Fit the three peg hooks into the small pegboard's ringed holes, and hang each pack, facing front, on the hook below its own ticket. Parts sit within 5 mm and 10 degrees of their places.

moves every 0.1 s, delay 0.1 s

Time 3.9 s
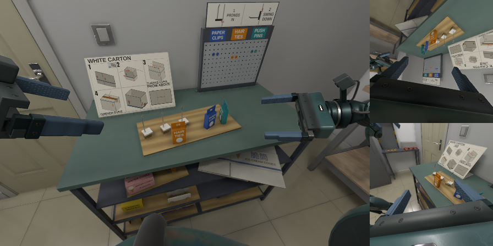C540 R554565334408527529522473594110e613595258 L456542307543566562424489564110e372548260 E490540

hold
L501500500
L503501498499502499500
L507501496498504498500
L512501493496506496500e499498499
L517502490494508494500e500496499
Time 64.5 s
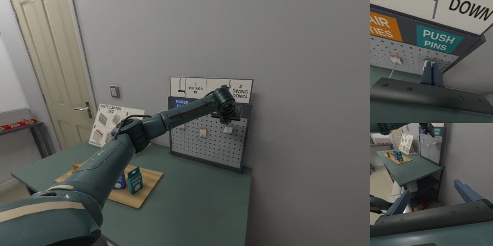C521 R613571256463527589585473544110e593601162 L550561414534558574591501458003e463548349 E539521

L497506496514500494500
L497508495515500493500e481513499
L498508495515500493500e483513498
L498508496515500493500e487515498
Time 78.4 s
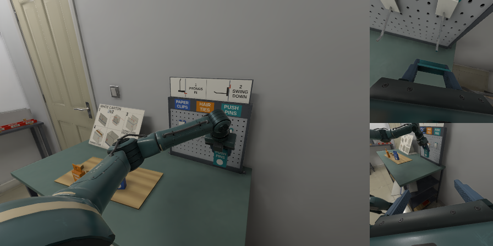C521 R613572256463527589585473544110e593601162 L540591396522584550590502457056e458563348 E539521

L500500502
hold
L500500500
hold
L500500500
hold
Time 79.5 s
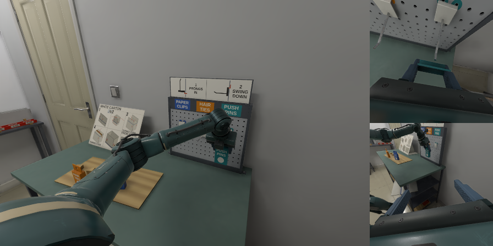C521 R613571256463527589585473544110e593601162 L542591400523584549590501457056e461562348 E539521

L504500509
L504501508
L504502508
L504503509
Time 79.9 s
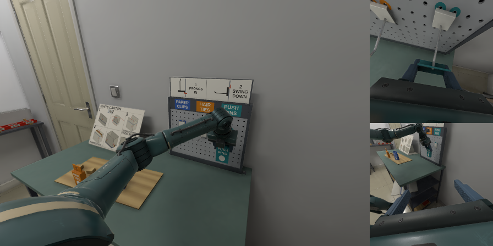C521 R613572256463527589585473544110e593601162 L544592404523584549590501457056e464562348 E539521

L505503510
L506502511
L506501513
L507501514
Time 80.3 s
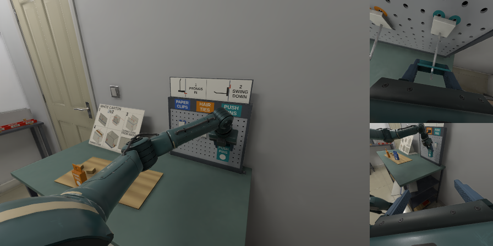C521 R613572256463527589585473544110e593601162 L546593408522584549590501457056e468562348 E539521

L506501512
L505501509
L502501505
L501501503
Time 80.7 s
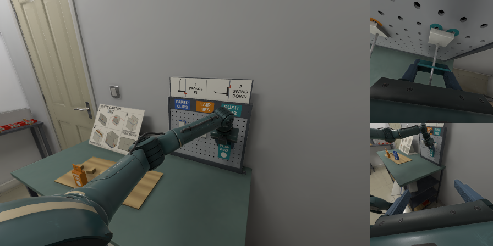C521 R613572256463527589585473544110e593601162 L549593413522584549590501457056e473561347 E539521

hold
hold
hold
L500500500499501500515
hold
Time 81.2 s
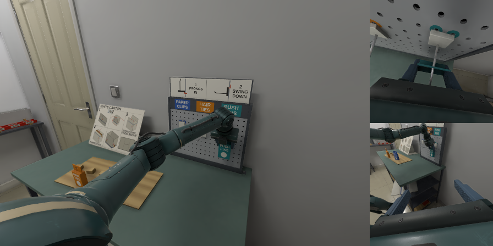C521 R613572256463527589585473544110e593601162 L549594414523584549590501457056e474561347 E539521

L500500500500500500500
hold
L497496494
L493488485
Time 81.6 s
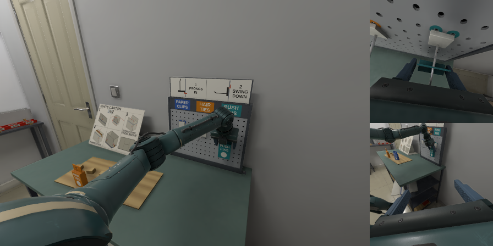C521 R613572256463527589585473544110e593601162 L549593413523584549590501457071e474561347 E539521

L488481476
L485476469e474492504
L480475466
L473478468500499500500
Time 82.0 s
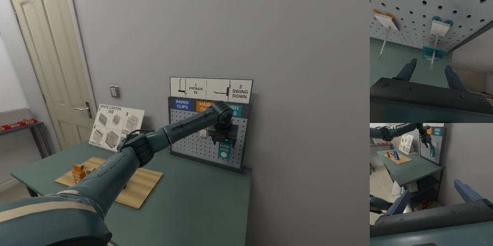C521 R613572256462527589585473545110e593601162 L543584402523584549590500457071e465559349 E539521

L464488475501497500500
L454500484501495500500
L449508491502494499500
L447510494502493499500
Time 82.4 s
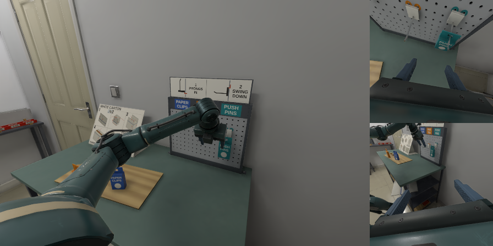C521 R613571256462527589585473545110e593601162 L526581393521583552592501462071e448559348 E539521

L447510494502493500500
L447511494502494500500
L448510494502494500500
L447510494502494500500
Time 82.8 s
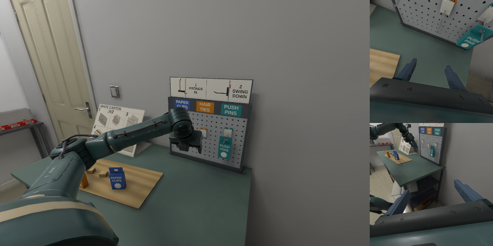C521 R613571256462527589585473545110e593601162 L503585390516580557596501471071e426559341 E539521

L447510493502494499500
L448510493503493499500
L448510494503493500500
L447510494502494500500
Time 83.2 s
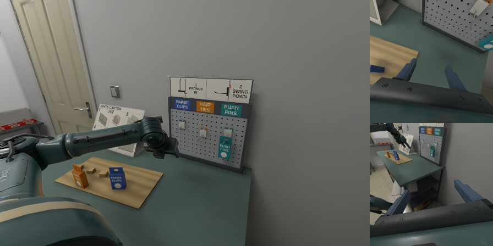C521 R613571256462527589585473544110e593601162 L480589387511578562598501481071e406552328 E539521

L447510493502494499500e469475457
L447510493502494499500
L447509494502494500500
L447510494503493500500
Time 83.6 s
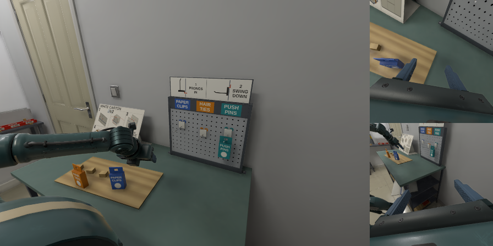C521 R613571256462527589585473544110e593601162 L457593384507575565599500489071e392540309 E539521

L448510494503493500500
L449509494502494500500
L457508495502495500500
L467506495501496499500
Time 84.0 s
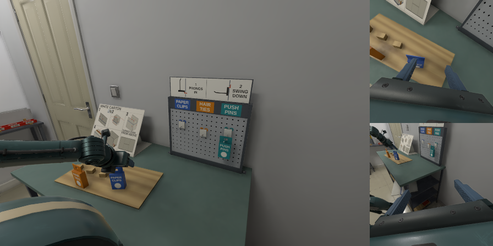C521 R613571256463527589585473544110e593601162 L434597381500573569600501499071e387532293 E539521

L480504497501497499500
L490502499
L496501500500500501500
hold
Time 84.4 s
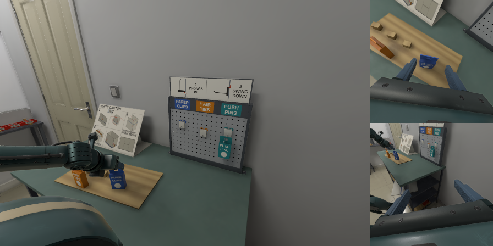C521 R613571256463527589585473544110e593601162 L427599380499572570600500502071e386529287 E539521

hold
hold
L497511507
L494523513500501500500
L495531517
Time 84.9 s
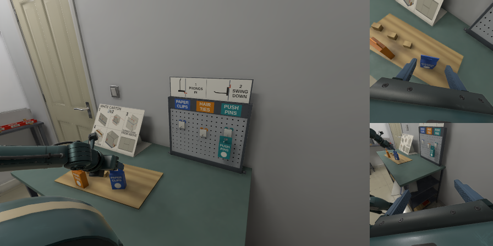C520 R613571256463527589585473544110e593601162 L426601381498572570600500502071e386530288 E539521

L497532517
L499527515
L500521511
L500513506
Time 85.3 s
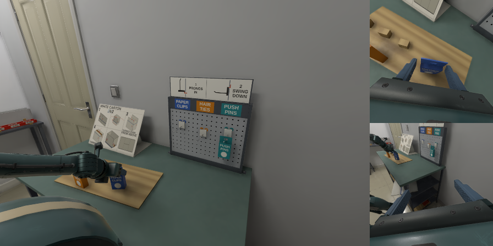C521 R613571256463527589585473544110e593601162 L424614388499572570600500501071e387536297 E539521

L500505503
hold
L500500500
hold
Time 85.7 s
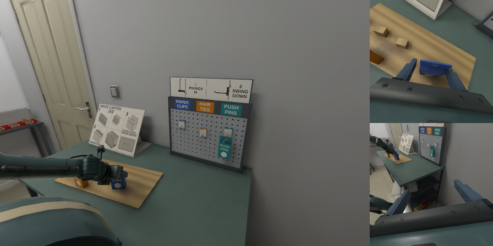C521 R613571256463527589585473544110e593601162 L424617390499572570600500501071e388538299 E539521

hold
L500500500500500500497
L500500500500500500496
hold
L500500500500500500497
hold
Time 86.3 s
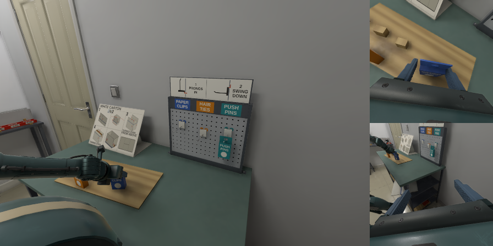C521 R613571256463527589585473544110e593601162 L424617390499572570600500501064e388538299 E539521

L500500500500500500497
hold
L500500500500500500497
hold
